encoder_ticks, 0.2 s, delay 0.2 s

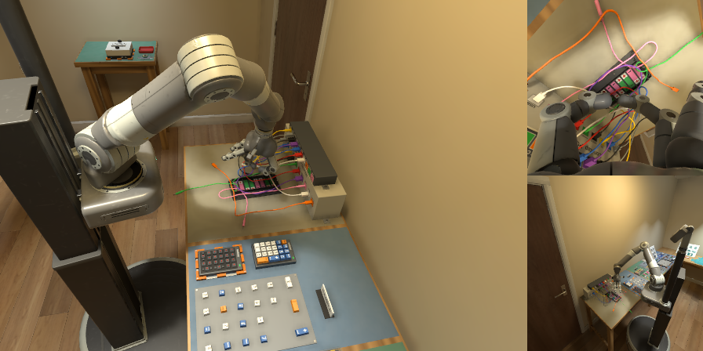R joints 46 46 61 120 -64 54 -99, 508 57 948, -3 10 -99, -64 77 10, 9, tips 0 -17 158, 30 125 157, 0 15 160, -30 125 156. Torso joints 824. Base. Camera 150 -727 1716, 33 66 -68, 92 -39 7
2570,2575,2739,3415,1324,2661,921,9,0,-17,158,30,125,157,0,15,160,-30,125,156,824,0,0,2048

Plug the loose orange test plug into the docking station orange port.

2432,2612,2748,3440,1254,2681,820,9,0,-17,158,30,125,157,0,15,161,-30,125,156,825,0,0,2048
